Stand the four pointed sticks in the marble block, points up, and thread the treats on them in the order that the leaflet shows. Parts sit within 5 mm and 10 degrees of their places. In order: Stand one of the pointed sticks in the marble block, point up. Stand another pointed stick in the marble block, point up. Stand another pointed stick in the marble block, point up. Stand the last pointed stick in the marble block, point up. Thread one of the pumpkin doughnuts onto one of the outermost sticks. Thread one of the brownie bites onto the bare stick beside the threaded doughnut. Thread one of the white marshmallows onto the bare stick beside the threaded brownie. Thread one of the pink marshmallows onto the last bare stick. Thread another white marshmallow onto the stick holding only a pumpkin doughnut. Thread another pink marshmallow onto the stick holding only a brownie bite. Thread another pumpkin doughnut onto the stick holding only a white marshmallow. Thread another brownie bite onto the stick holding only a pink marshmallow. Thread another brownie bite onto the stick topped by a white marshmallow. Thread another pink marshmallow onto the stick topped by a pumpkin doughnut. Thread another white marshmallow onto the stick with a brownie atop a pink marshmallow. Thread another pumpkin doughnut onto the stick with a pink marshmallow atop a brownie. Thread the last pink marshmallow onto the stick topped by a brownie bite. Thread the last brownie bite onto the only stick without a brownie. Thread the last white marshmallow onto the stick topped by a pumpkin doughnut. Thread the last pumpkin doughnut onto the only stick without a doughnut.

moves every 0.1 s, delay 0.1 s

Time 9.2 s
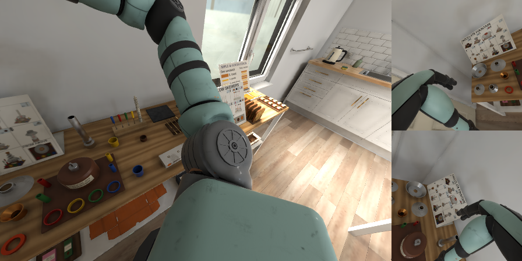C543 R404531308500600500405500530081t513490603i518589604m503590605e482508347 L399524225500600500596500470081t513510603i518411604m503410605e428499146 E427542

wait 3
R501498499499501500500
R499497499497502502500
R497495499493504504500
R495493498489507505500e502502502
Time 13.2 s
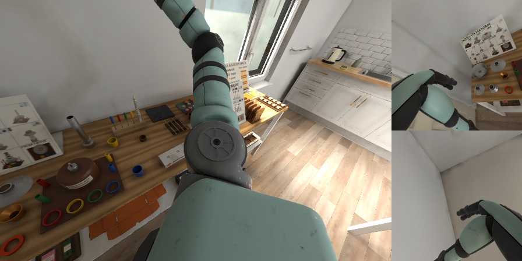C543 R421441384446452569466438430081t513490603i518589604m503590605e509523360 L399524225500600500596500471081t513510603i518411604m503410605e428499145 E427542

R501499498500500501500
R498500500498499503500
R495503503494499505500
R492507508490499508500
R489512512487499510500
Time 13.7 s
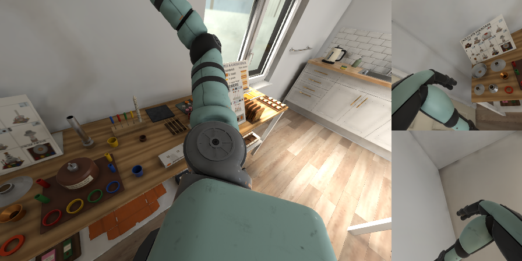C543 R419443385447452570469433432081t513490603i518589604m503590605e507524361 L399524225500600500596500471081t513510603i518411604m503410605e428499145 E427542

R487519518483501511500
R485529525479503512500
R484542531474506512500e477515501
R484558535470509510500e479517500
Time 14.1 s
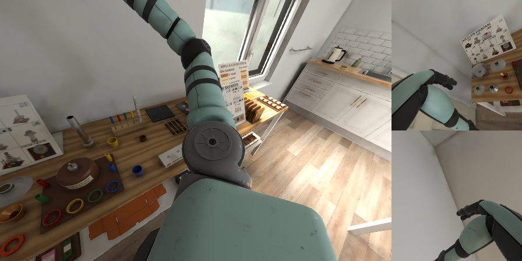C543 R414452394455464582482414452081t513490603i518589604m503590605e500528361 L399524225500600500596500471081t513510603i518411604m503410605e428499145 E427542

R486575537467513507500e477522500
R488593537463517503500e472529499
R494610533460521500500e475533498
R505633529456523497500e480543497
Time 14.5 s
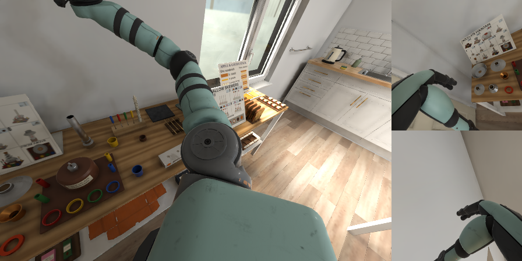C544 R408486412473504596488401501081t513490603i518589604m503590605e491538361 L399524225500600500596500471081t513510603i518411604m503410605e429499145 E427542

R523650526451523497500e490552498
R543648523451523503500e505552499
R558630520457522511500e516550501
R567606518463523516500e527543500
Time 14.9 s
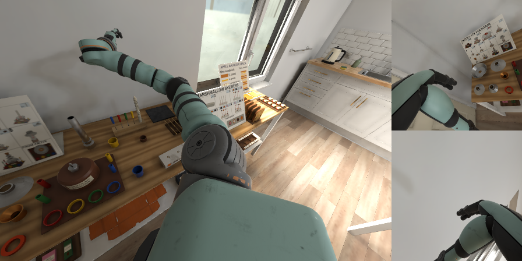C543 R418551424502566575498425566081t513490603i518589604m503590605e489559362 L399525225500600500596500471081t513510603i518411604m503410605e429499145 E427542

R572588514469525517500e531536499
R573574508474527516500e531530498
R572562504478527513500e532525496
R568549501483525511500e532519496
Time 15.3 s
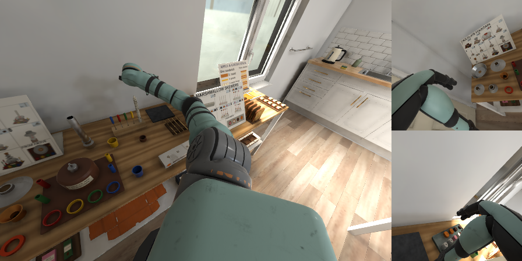C544 R447593429501594535540468586081t513490603i518589604m503590605e504575361 L399524225500600500596500471081t513510603i518411604m503410605e428499145 E427542

R562538498487523509500e530515495
R554527497489521507500e525511495
R544519497492517506500e520507496
R533512497495512504500e515504497
